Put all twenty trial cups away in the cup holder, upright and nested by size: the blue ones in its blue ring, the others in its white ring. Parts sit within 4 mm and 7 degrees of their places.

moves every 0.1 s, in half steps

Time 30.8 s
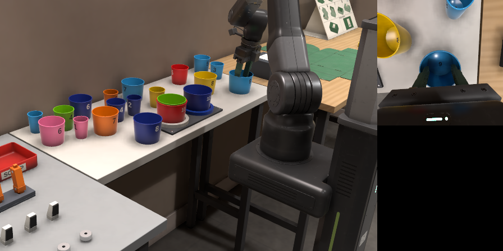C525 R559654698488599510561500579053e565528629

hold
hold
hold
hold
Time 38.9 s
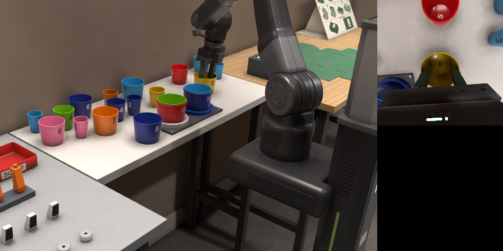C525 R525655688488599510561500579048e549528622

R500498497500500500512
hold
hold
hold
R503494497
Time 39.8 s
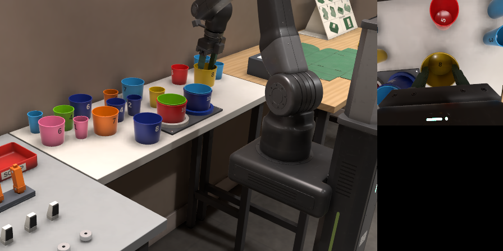C525 R523643684488599510561500579056e552523616

R476426437
R470438421
R465454408
R463470401
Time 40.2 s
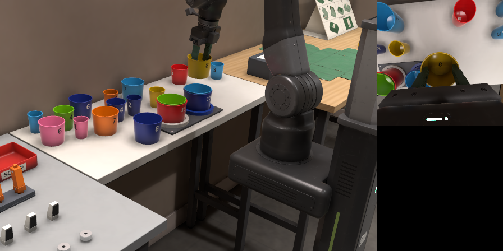C525 R516631667488599510561499579056e557516599

R463482398
R463490398
R463496398
R460498398
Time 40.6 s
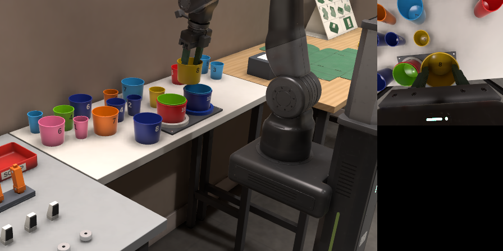C525 R508629645488599510561499579056e561513586

R460500398
R460502398
R463502404
R468502416
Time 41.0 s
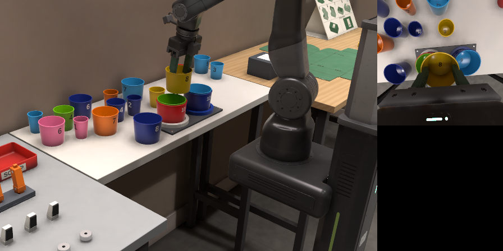C525 R500630623488599510561499579056e564511578

R476504434
R484504455
R491502478
hold
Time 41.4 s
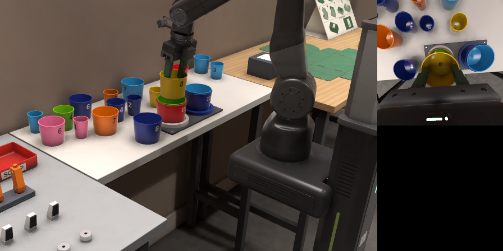C525 R496630615488599510561499579056e564511576

hold
hold
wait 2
R500500503
hold
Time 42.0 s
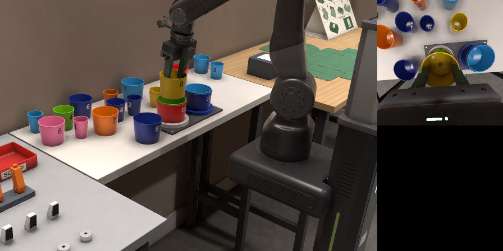C525 R496630616488599510561500579056e564511576

hold
hold
R501514501
R501532501
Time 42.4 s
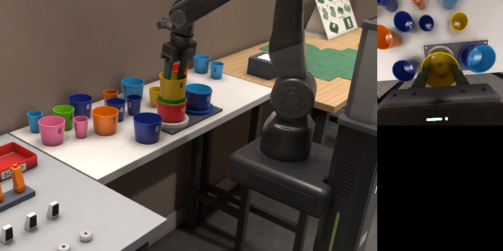C525 R496633616488599510561500579056e563511576

R500544500
R500548500
R500552500
R503554500
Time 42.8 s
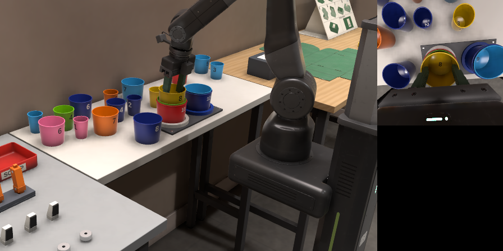C525 R496644616488599510561500579056e554513579

R501546499
R501534499
R501518501
R501504501
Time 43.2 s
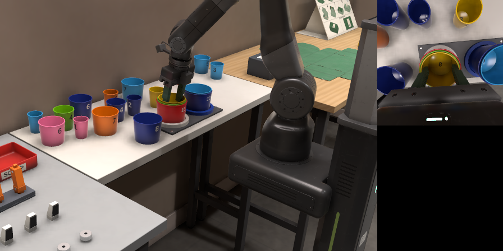C525 R496650616488599510561500579056e546516581

hold
hold
R501500499500500500497
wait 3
R501500501500500500497
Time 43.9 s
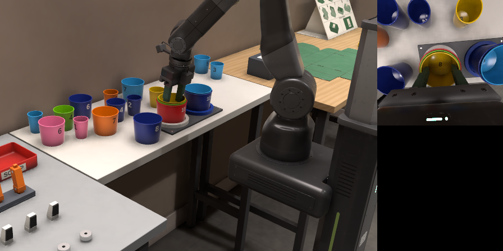C525 R496650616488599510561500579053e546516581

hold
R500500500500500500497
hold
R500486500
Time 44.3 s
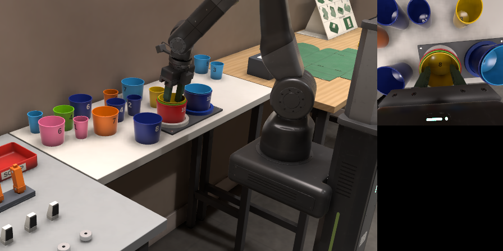C525 R496650616488599510561500579047e546516581

R503464500
R500446494
R494438483
R481448461
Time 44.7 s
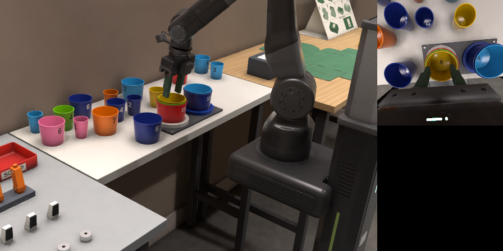C525 R496640614488599510561500579047e556513578

R467472435
R457494417
R454508409
R457520411
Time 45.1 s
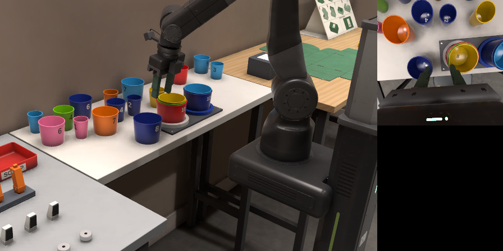C525 R487637598488599510561499579047e555513573

R460530422
R471538443
R486540468
R495530487
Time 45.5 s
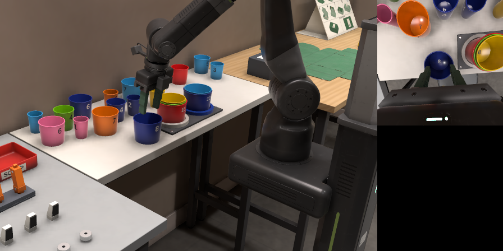C525 R480645585488599510562499579047e545516568

R498514496
hold
hold
hold
R503516503
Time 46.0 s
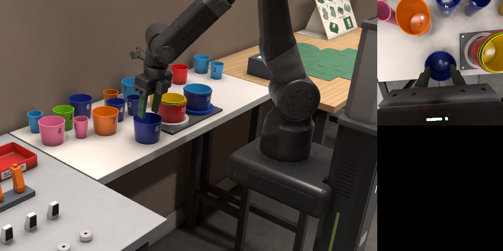C525 R480647584488599510561500579047e543516568

R503534503
R501538501
R500532500
R501518501
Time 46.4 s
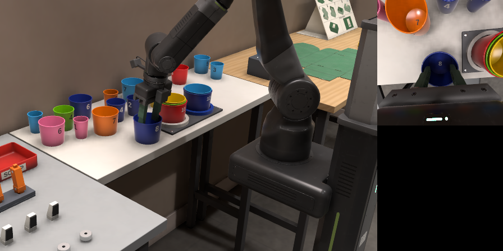C525 R480654585488599510561500579047e537519567

hold
hold
hold
R501498499500500500512
